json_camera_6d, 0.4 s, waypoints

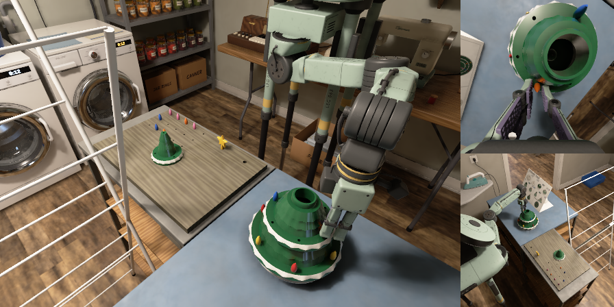R 204 143 538, -1 77 63, 26 -61 75, 17. Base. Camera 591, 1 -77 -63
{"arm": {"position": [0.204, 0.143, 0.538], "rotation": [-0.966, -0.170, 0.196, 0.259, -0.611, 0.748], "gripper": 0.017}, "base": [0.000, 0.000, 0.000]}

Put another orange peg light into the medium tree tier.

{"arm": {"position": [0.201, 0.115, 0.519], "rotation": [-0.965, -0.174, 0.199, 0.264, -0.611, 0.747], "gripper": 0.017}, "base": [0.000, 0.000, 0.000]}
